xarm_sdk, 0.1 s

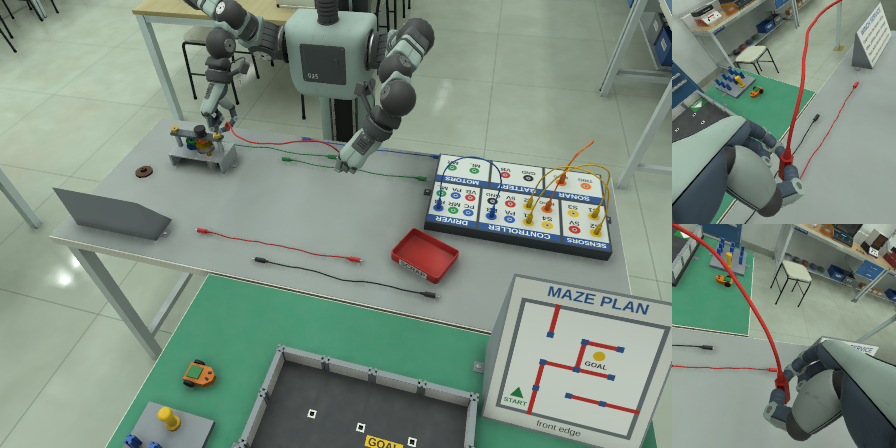R 552 -114 273, 3 37 -93, 81 -55 -19, 2, tips 14 28 90, 15 48 91, 6 38 53, -9 36 47. L 618 214 273, -36 -31 -88, -88 42 21, 3, tips 15 -28 90, 15 -48 91, 6 -38 53, -9 -36 47. Base. Camera 1379 454 925, -65 -24 -73, -29 96 -5
right.set_servo_cartesian([552.0, -113.6, 272.7, -168.4, -18.7, 52.1])
right.set_gripper_position(26)
right.move_thumb(14.4, 28.0, 89.8)
right.move_index(15.5, 48.2, 90.9)
right.move_middle(5.5, 38.0, 52.7)
right.move_ring(-8.5, 36.1, 46.9)
left.set_servo_cartesian([617.7, 213.9, 273.2, 166.5, -25.2, -109.3])
left.set_gripper_position(29)
left.move_thumb(14.6, -27.6, 90.2)
left.move_index(15.4, -47.8, 91.3)
left.move_middle(5.7, -38.1, 52.7)
left.move_ring(-8.6, -36.1, 46.8)
base.move(0.0, 0.0, 0.0)

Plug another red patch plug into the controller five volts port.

right.set_servo_cartesian([534.8, -89.8, 271.8, -166.2, -24.3, 47.2])
right.set_gripper_position(0)
right.move_thumb(14.8, 34.9, 86.9)
right.move_index(16.7, 42.0, 87.3)
right.move_middle(5.5, 38.0, 52.6)
right.move_ring(-8.5, 36.2, 46.8)
left.set_servo_cartesian([611.4, 219.8, 273.9, 165.9, -26.2, -109.6])
left.set_gripper_position(0)
left.move_thumb(15.0, -34.0, 87.8)
left.move_index(16.4, -40.9, 87.4)
left.move_middle(5.7, -38.2, 52.7)
left.move_ring(-8.6, -36.1, 46.7)
base.move(0.0, -0.1, 0.0)
